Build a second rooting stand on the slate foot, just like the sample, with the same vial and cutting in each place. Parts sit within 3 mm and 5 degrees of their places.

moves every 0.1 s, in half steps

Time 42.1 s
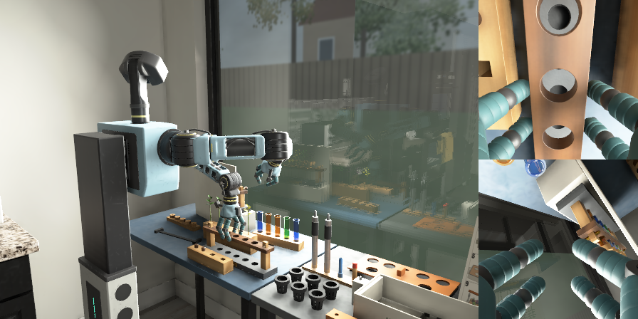C511 R525598657476570567406467501023t519480631i519519631m481519631r481480631e525545546 L488643608500600499571501571045t519530631i519470631m481470631r481530630e431563654

hold
Lt500502500m500498500r500502500
R497498499497500499500 L498496501
R497500499490506499500 L498480501
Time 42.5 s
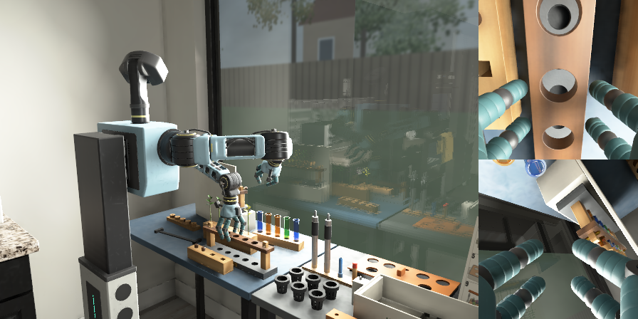C511 R525598657476570567406467501023t519480631i519519631m481519631r481480631e525545546 L488643608500600499571501571050t519533631i519467631m481467631r481533630e431563654

R497504499481514496500 L496460500t500495501i500505501m500504501r500496501
R497520499471522495500 L483434506494496494500t500495501
R499540498465526494500 L464418514489494486500t500495500i500505500m500505500r500495500
R501556497461528494500e487472558 L432424527484492479500t500497499i500505499m500505499r500495499
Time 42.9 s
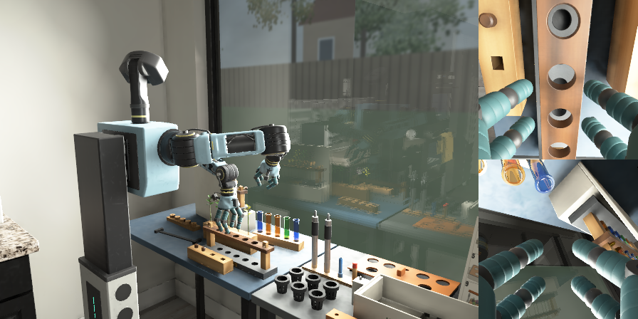C511 R526602656484580557406470516023t519480631i519519631m481519631r481480631e524541550 L486633609505600496569500572040t519528631i519472631m481471631r481529631e429559659

R503562498460528492500e483478567 L400442537482492476500t500493498i500511497m500511497r500489497
R505566497460530492500e479482572 L377460545481490477500t500500501i500501500m500501500r500499500
R505566497460530492500 L365472548480490480500t500502501i500498501m500498501r500502501
R505566497460530492500 L362478555480490480500i500495501e341486601
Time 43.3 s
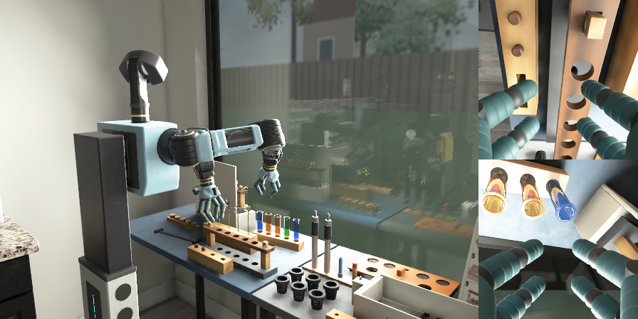C511 R527613656495592540409479537023t519480631i519519631m481519631r481480631e522538560 L468626616519597487565498576036t519527631i519475631m481474631r481526631e412555677

R505566497460530492500 L366480561479492478500e318486587
R505566497460528492500 L377480575478492476500
R502566496461528491500 L391478590478490476500
R501558497467524493500 L409478607479490475500
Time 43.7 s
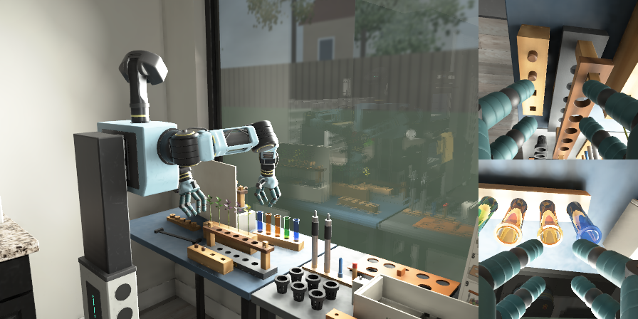C511 R528624655503598519416492553023t519480631i519519631m481519631r481480631e516540572 L450623628533592477561498579039t519528631i519472631m481473631r481527631e382553690

R501548497472522494500 L428478619481490477500
R501530497482514495500 L447480629481490477500
L461482633482490476500
L471482637482490476500
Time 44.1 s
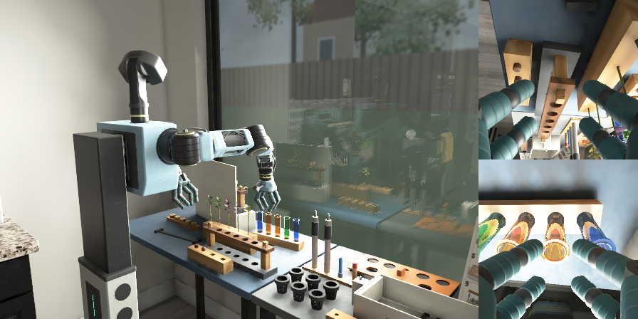C511 R528629655506599508420500560023t519480631i519519631m481519631r481480631e512545580 L441620649545584469557500582039t519528631i519472631m481473631r481527631e349550686

L475484632483490477500
R501500497500500500500 L481492612487492480500
L484502583489492483500
L492506550
